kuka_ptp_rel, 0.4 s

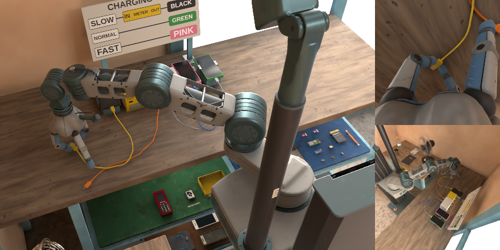R joints -22 -36 63 41 0 76 -48, 493 521 32, 0 0 -100, -28 96 0, 12, tips 0 -15 157, 113 0 147, 0 16 157, -115 0 146. Torso joints 581. Base. Camera -489 534 1123, 62 -26 -74, -38 -92 0

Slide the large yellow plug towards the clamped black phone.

PTP_REL {A1 -1.53, A2 8.86, A3 2.82, A4 -4.55, A5 -0.94, A6 1.75, A7 -0.72}
GRIP(0.0)
SET_index({index_x -1.1, index_y 0.0, index_z -0.3})
SET_ring({ring_x 1.8, ring_y 0.0, ring_z 1.7})
